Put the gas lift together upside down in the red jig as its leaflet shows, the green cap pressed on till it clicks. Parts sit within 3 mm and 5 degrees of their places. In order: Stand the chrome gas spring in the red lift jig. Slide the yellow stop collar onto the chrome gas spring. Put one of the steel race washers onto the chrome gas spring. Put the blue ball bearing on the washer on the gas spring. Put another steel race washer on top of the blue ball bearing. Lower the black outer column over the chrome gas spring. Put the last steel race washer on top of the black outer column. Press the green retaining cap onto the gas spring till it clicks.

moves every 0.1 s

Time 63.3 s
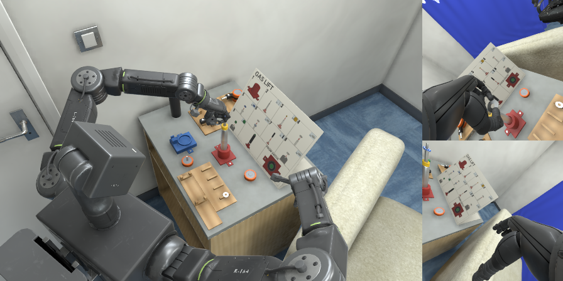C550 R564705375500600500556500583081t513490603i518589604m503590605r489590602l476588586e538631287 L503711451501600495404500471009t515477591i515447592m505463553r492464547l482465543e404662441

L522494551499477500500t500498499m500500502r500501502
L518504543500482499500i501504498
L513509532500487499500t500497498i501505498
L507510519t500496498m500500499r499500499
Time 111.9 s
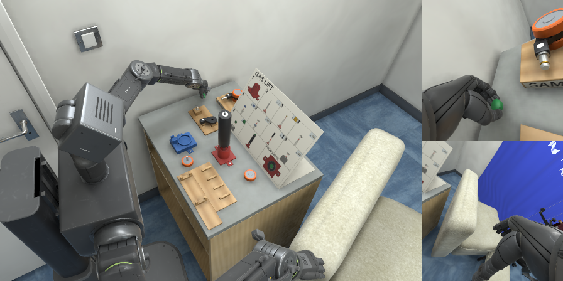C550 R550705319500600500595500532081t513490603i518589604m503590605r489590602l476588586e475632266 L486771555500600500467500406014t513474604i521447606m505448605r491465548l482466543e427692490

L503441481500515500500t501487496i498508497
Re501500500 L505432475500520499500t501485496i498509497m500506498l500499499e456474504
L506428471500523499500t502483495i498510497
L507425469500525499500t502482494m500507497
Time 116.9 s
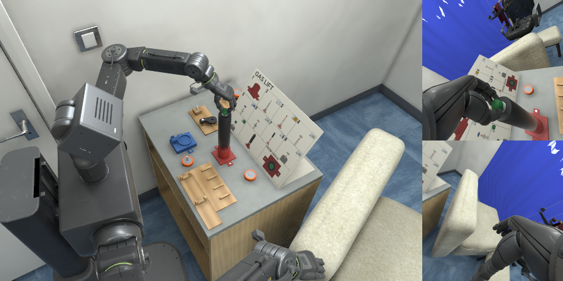C550 R550705319500600500595500532081t513490603i518589604m503590605r489590602l476588586e475632266 L509712467504600499403504523014t513474604i520447605m505448606r491464547l481465542e413676492

L499501499t502482494i498512496m500508496
L499504498t502481493
L499506498
L499507499
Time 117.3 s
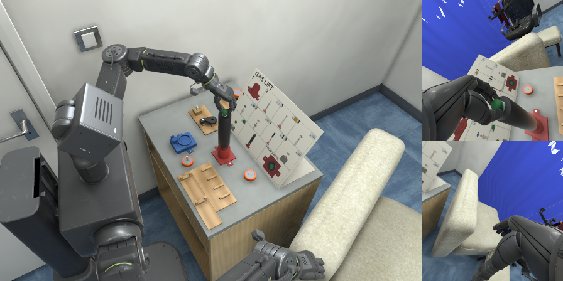C550 R550705319500600500595500532081t513490603i518589604m503590605r489590602l476588586e475632266 L509713467504600499403504523013t513474604i521447605m506449605r491464547l481465542e413676492

L499507500i497512496
L499508500
Lt503479492i497513495m499509496
Lt503477491i498515495m499510496
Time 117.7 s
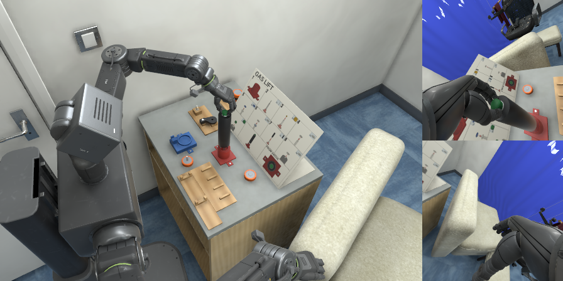C550 R550704319500600500595500532081t513490603i518589604m503590605r489590602l476588586e475632266 L509714467504600499403504523013t512473604i519447605m506449604r491464547l481465542e413676492

Lt504474489i498516494m499511495
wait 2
L499503500
L499500500t504480493i498512496m500508497
Lt501493498i499504499m500503499
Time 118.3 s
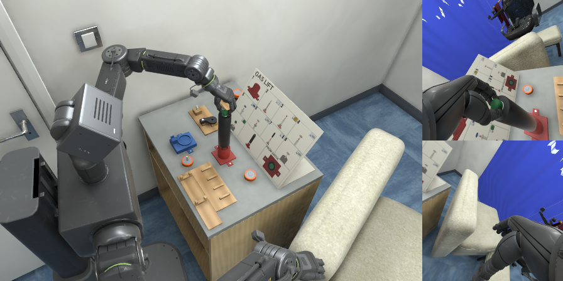C550 R550705319500600500595500532081t513490603i518589604m503590605r489590602l476588586e476632266 L509714467504600499403504523013t512474604i520447605m506449604r491464547l481465542e413676492

Lt500501500i500499500m500499500
Lt500501500i500499500m500499500
Lt500501500i500498500m500498500
Lt500502500i500498500m500498500
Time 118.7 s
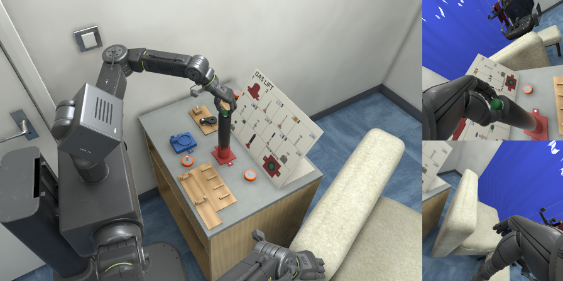C550 R550705319500600500595500532081t513490603i518589604m503590605r489590602l476588586e475632266 L509714467504600499403504523017t512476604i520445605m506447604r491464547l481465542e413676492

Lt500506500i500495500m500494500r500501501l500500501
Lt501507500i500494500m500494500r500501504
Lt501507500i500496500m500495501r500501503l500501503
Lt501506500m500497501r500501506l501502505
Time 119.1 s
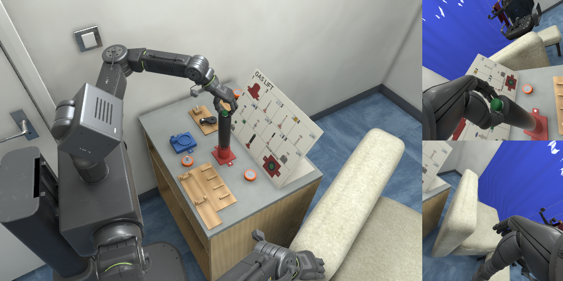C550 R550705319500600500595500532081t513490603i518589604m503590605r489590602l476588586e475632266 L509714467504600499403504523030t512482604i520439605m506441605r491465550l481466545e413676492

L499499500
L499495500t500500501l500500502
L498490500t500498500r500500502l500500501
L492483502t500497500l500500501
